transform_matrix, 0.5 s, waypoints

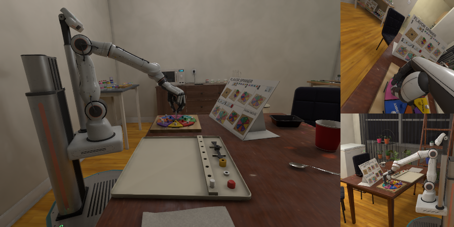R 555 -37 70, -1 0 -100, 90 -44 0, 3, tips 21 52 176, 34 76 178, 9 78 179, -14 61 80, -31 60 72. Base. Camera 214 -1045 336, 27 93 -26, 96 -29 -4
matrix: 0.443 0.897 -0.006 0.555 0.897 -0.443 -0.003 -0.037 -0.005 -0.005 -1.000 0.070; gripper: 0.003; thumb: 0.021 0.052 0.176; index: 0.034 0.076 0.178; middle: 0.009 0.078 0.179; ring: -0.014 0.061 0.080; little: -0.031 0.060 0.072
base: 0.000 0.000 0.000

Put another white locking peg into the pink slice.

matrix: 0.443 0.896 -0.005 0.554 0.896 -0.443 -0.003 -0.037 -0.005 -0.003 -1.000 0.061; gripper: 0.000; thumb: 0.020 0.059 0.174; index: 0.033 0.075 0.177; middle: 0.009 0.071 0.176; ring: -0.014 0.061 0.079; little: -0.030 0.059 0.072
